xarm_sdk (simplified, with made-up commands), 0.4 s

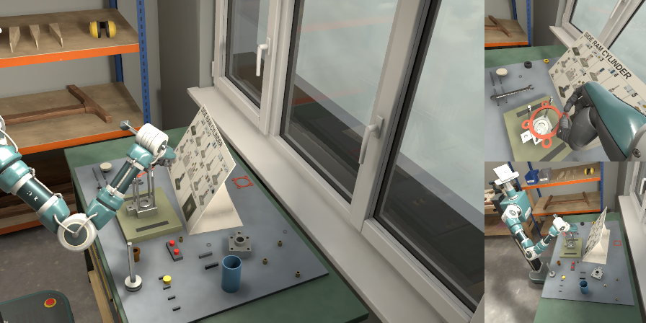R 517 -162 1009, -22 23 -95, 78 63 -3, 4, tips 17 32 108, 18 58 109, 7 45 63, -10 43 56, -22 42 51. Base. Camera 174 -1431 1920, 39 73 -56, 90 -43 6
arm.set_servo_cartesian([517.2, -161.8, 1008.6, -178.1, -18.3, 128.2])
arm.set_gripper_position(34)
arm.move_thumb(17.4, 32.3, 107.6)
arm.move_index(18.2, 57.7, 108.7)
arm.move_middle(6.5, 44.6, 62.9)
arm.move_ring(-10.1, 43.3, 55.9)
arm.move_little(-22.1, 42.1, 51.1)
base.move(0.0, 0.0, 0.0)

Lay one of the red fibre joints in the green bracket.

arm.set_servo_cartesian([518.4, -161.8, 1010.5, -179.0, -22.4, 118.0])
arm.set_gripper_position(0)
arm.move_thumb(19.8, 39.3, 103.0)
arm.move_index(19.7, 50.2, 104.1)
arm.move_middle(6.5, 44.6, 62.8)
arm.move_ring(-10.2, 43.5, 55.6)
arm.move_little(-21.7, 42.2, 51.2)
base.move(0.1, 0.2, 0.0)
